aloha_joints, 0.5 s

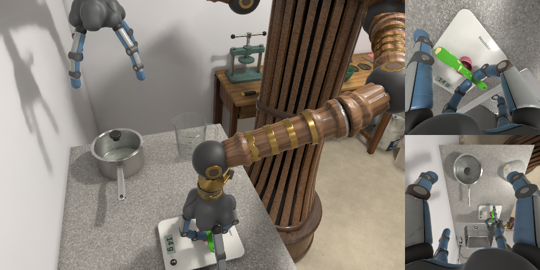R joints 57 108 -79 91 -71 100 127, 699 -362 427, 0 0 -100, 0 100 0, 195, tips 0 -110 179, 109 0 179, 0 109 179, -109 0 179. L joints 13 90 -109 66 97 -72 7, 806 12 61, 0 0 -100, -71 71 0, 12, tips 0 16 162, 126 0 173, 0 -16 163, -122 0 175. Torso joints 415. Camera 1223 228 783, -68 -39 -62, -50 87 0
[0.221, 1.565, -1.903, 1.153, 1.699, -1.262, 0.131, 0.06, 0.000, 0.016, 0.162, 0.126, 0.000, 0.173, 0.000, -0.016, 0.163, -0.122, 0.000, 0.175, 0.993, 1.890, -1.386, 1.582, -1.247, 1.740, 2.217, 1.00, 0.000, -0.110, 0.179, 0.109, 0.000, 0.179, 0.000, 0.109, 0.179, -0.109, 0.000, 0.179, 0.415]

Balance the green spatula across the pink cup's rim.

[0.219, 1.554, -1.905, 1.147, 1.690, -1.255, 0.131, 0.00, 0.000, 0.013, 0.161, 0.132, 0.000, 0.168, 0.000, -0.011, 0.160, -0.121, 0.000, 0.175, 0.993, 1.890, -1.386, 1.582, -1.247, 1.740, 2.217, 1.00, 0.000, -0.110, 0.179, 0.109, 0.000, 0.179, 0.000, 0.109, 0.179, -0.109, 0.000, 0.179, 0.415]
